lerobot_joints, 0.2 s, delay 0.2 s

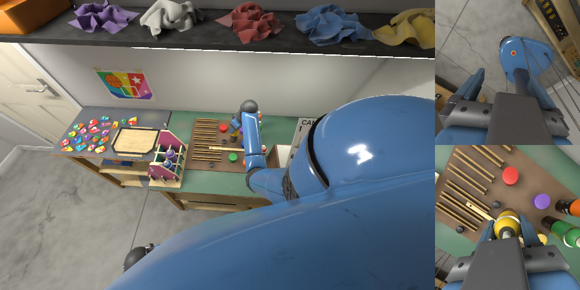R joints 25 15 96 10 -98 -36, 541 -386 1016, 28 6 -96, 23 -97 1, 51. L joints 3 -42 122 0 -80 0, 172 220 885, 0 0 -100, 5 -100 0, 94. Torso joints 829. Base. Head -28 58. Camera 92 -33 1741, 47 -25 -85, -47 -88 0
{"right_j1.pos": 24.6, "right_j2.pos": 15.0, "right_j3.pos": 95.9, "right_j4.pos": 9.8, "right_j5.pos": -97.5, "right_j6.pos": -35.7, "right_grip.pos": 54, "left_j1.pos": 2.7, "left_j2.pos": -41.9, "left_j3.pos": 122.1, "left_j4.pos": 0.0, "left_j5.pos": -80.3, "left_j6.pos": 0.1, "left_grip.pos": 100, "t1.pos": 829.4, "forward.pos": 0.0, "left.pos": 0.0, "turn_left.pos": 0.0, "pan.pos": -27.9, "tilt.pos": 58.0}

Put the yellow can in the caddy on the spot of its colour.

{"right_j1.pos": 17.6, "right_j2.pos": 16.3, "right_j3.pos": 108.1, "right_j4.pos": 8.9, "right_j5.pos": -106.5, "right_j6.pos": -31.5, "right_grip.pos": 44, "left_j1.pos": 2.7, "left_j2.pos": -41.9, "left_j3.pos": 122.1, "left_j4.pos": 0.0, "left_j5.pos": -80.2, "left_j6.pos": 0.1, "left_grip.pos": 100, "t1.pos": 829.5, "forward.pos": 0.0, "left.pos": 0.0, "turn_left.pos": 0.0, "pan.pos": -28.0, "tilt.pos": 57.9}
